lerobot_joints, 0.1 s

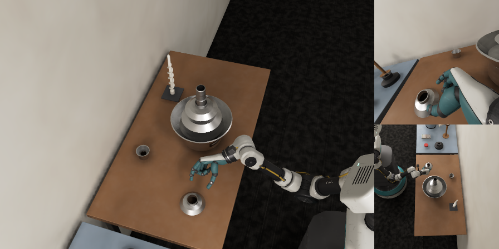R joints 34 15 111 44 -72 46, 626 -164 74, 19 79 -58, 97 -23 0, 39, tips 14 9 124, 15 84 125, 6 43 74, -10 41 67, -21 39 60. Torso joints 157. Base. Camera 417 533 1397, 20 -57 -79, -96 -28 -4
{"j1.pos": 33.8, "j2.pos": 15.3, "j3.pos": 111.1, "j4.pos": 43.6, "j5.pos": -71.8, "j6.pos": 45.5, "grip.pos": 41, "thumb_x.pos": 14.5, "thumb_y.pos": 9.3, "thumb_z.pos": 124.5, "index_x.pos": 14.8, "index_y.pos": 83.9, "index_z.pos": 125.5, "middle_x.pos": 6.2, "middle_y.pos": 43.3, "middle_z.pos": 74.3, "ring_x.pos": -9.8, "ring_y.pos": 40.5, "ring_z.pos": 66.5, "little_x.pos": -21.1, "little_y.pos": 38.8, "little_z.pos": 59.7, "t1.pos": 156.8, "forward.pos": 0.0, "left.pos": 0.0, "turn_left.pos": 0.0}

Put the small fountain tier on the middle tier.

{"j1.pos": 33.8, "j2.pos": 14.2, "j3.pos": 110.9, "j4.pos": 42.6, "j5.pos": -71.9, "j6.pos": 45.1, "grip.pos": 41, "thumb_x.pos": 14.4, "thumb_y.pos": 9.4, "thumb_z.pos": 124.5, "index_x.pos": 14.8, "index_y.pos": 84.7, "index_z.pos": 125.5, "middle_x.pos": 6.2, "middle_y.pos": 43.3, "middle_z.pos": 74.4, "ring_x.pos": -9.8, "ring_y.pos": 40.6, "ring_z.pos": 66.5, "little_x.pos": -20.9, "little_y.pos": 38.7, "little_z.pos": 59.7, "t1.pos": 156.8, "forward.pos": 0.1, "left.pos": -0.1, "turn_left.pos": 0.0}
